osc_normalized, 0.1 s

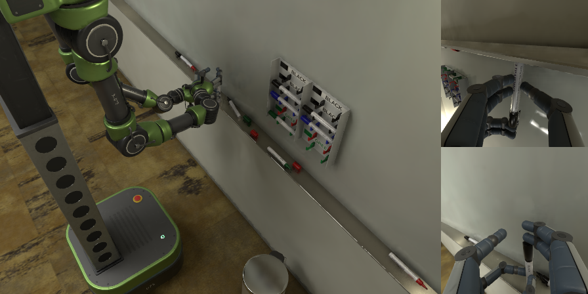R 567 13 162, 82 57 -1, 57 -82 -1, 25, tips 0 -22 145, 12 21 147, -12 21 147. L 574 0 49, 82 -57 -4, 57 82 0, 9, tips 0 18 144, 12 -8 146, -12 -8 146. Base. Camera -121 -1077 1153, 36 55 -75, 82 -57 -2

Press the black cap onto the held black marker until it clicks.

[0.001, -0.001, -0.023, 0.000, 0.000, 0.000, 0.60, 0.000, 0.000, 0.000, 0.000, 0.000, 0.000, 0.000, 0.000, 0.000, 0.000, 0.000, 0.000, 0.000, 0.000, 0.000, 1.00, 0.000, 0.000, 0.000, 0.000, 0.000, 0.000, 0.000, 0.000, 0.000, 0.000, 0.000, 0.000]
